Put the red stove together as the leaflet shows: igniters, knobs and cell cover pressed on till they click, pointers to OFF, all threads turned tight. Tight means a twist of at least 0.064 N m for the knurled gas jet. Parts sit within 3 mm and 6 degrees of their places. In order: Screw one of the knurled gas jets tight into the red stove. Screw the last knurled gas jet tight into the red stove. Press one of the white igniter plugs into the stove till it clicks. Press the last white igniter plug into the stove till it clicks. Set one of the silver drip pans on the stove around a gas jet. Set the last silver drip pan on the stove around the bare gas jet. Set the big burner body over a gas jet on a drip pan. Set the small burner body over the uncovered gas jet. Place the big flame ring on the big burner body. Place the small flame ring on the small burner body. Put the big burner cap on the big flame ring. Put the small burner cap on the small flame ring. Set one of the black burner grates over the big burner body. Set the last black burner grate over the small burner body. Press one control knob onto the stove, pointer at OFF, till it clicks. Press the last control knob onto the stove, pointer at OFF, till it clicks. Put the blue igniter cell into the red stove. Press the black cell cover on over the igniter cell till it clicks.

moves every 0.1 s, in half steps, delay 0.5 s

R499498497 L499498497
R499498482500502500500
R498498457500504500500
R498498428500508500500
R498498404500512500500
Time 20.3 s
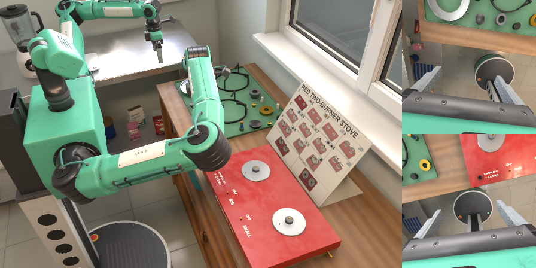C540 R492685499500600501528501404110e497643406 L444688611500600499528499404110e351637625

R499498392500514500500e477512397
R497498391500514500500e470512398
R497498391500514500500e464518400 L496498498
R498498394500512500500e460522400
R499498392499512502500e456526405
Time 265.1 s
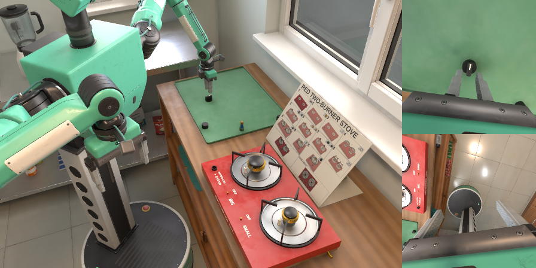C540 R450645389501600501427501432110e371617345 L499749628500600499541499409027e453614647

L497498497
hold
hold
L498500499
Le495506502
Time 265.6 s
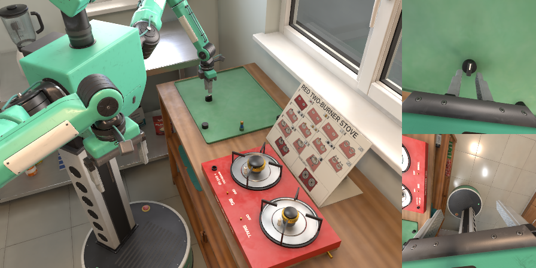C540 R449645389501600501427501432110e371617345 L499749628500600500541500409027e453614647

hold
L497498501500498500500
hold
L498510499500498500500
L496524498500496500500
L496532498502496501500
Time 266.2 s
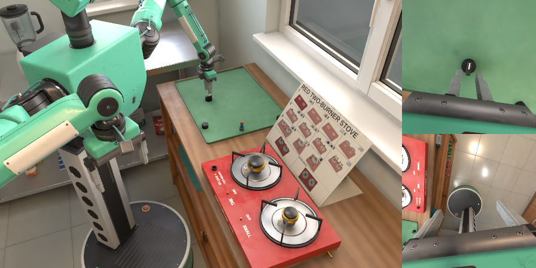C540 R449645389501600501427501432110e371618345 L499749628500600500541500409027e453615647

L498532499503496499500
L497528501
L497524501
L498514499
hold
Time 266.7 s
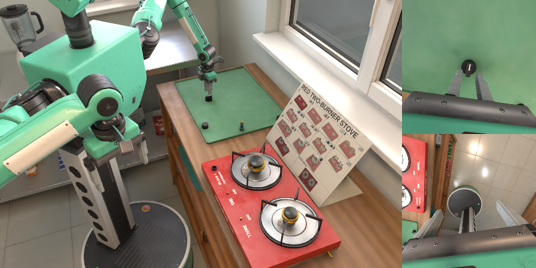C540 R449645388501600501427501432110e371618345 L498752628500600500543500410027e455617648

hold
L497498501500500500472
hold
L498498499
hold
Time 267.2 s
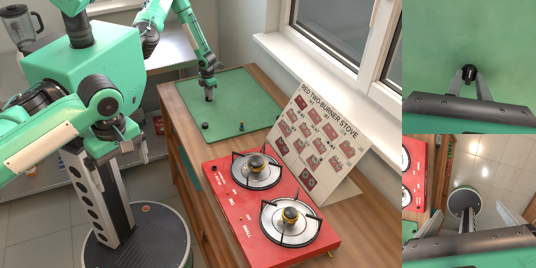C540 R449645389501600501427501432110e371618345 L498759628500600501544501410027e461621647

L498496499
L498484499
L497470501
L497464501
L496468498e475484502
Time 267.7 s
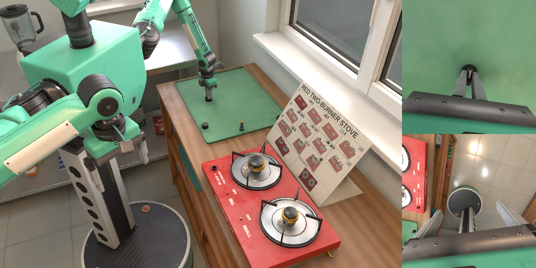C540 R449645389501600501427501432110e371618345 L498759628500600501544501410011e461621647

L498480499e481492502
L498492499
hold
hold
hold
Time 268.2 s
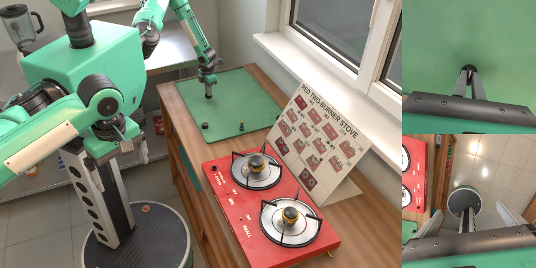C540 R449645389501600501427501432110e371618345 L498753628500600501544501410011e457618647

hold
L497498501
hold
L497498501
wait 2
L499474497
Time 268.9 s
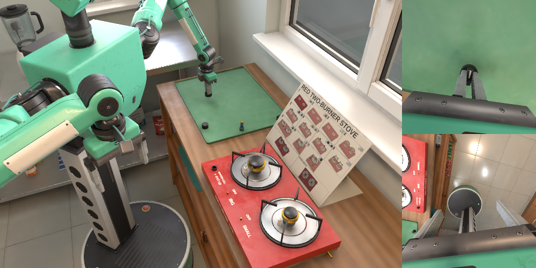C540 R449645389501600501427501432110e371617345 L498752628500600501544501410011e454617648

L503450488
L514438465498502499500
L526436439
L533454418e508508502
L539474406500502500500e531530503
L540484402
L536486402500502500500
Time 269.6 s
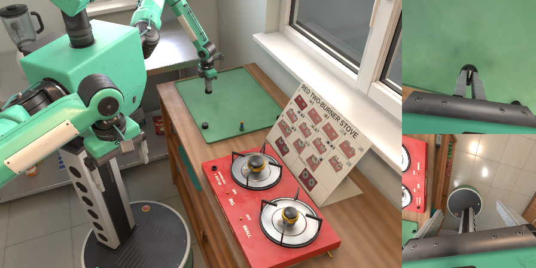C540 R449645389501600501427501432110e371617345 L499745626500600501544501410011e451614647

L532486400498504499500
L530484401
L527484398500502500500
L526484395500502500500
L523484396
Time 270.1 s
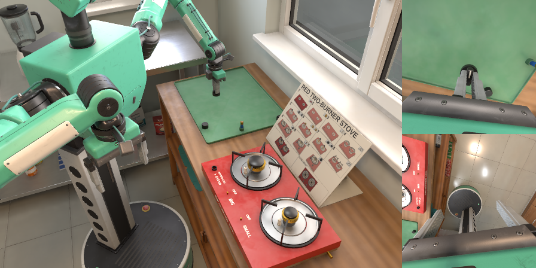C540 R449645388501600501427501432110e371618345 L509735602500600500543500410011e456617647

L520484399500502500500
L516484397
L515484395498504499500
L512486396
L508486396
